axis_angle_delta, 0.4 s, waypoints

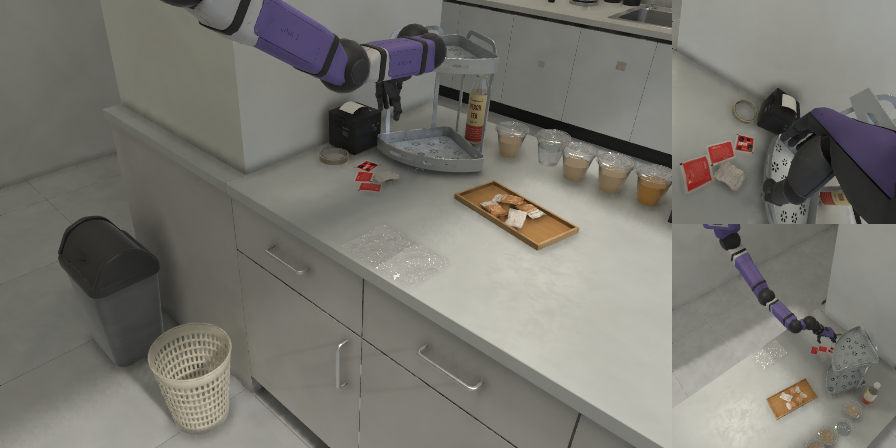R 602 -276 1048, 6 -10 -99, 87 50 0, 60, tips 15 10 122, 21 85 123, 4 85 123, -12 85 120, -28 87 105. Base. Camera -834 -323 1609, 84 11 -54, 13 -99 0

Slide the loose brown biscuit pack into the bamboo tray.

position: 0.0 0.0 -9.3; rotation: -0.28 0.60 -0.75 0.1; gripper: 6.1; thumb: 0.0 -0.1 0.0; index: 0.0 0.0 0.0; middle: 0.0 0.0 0.0; ring: 0.0 0.0 0.0; little: 0.0 0.0 0.0
base: 0.0 0.0 0.0
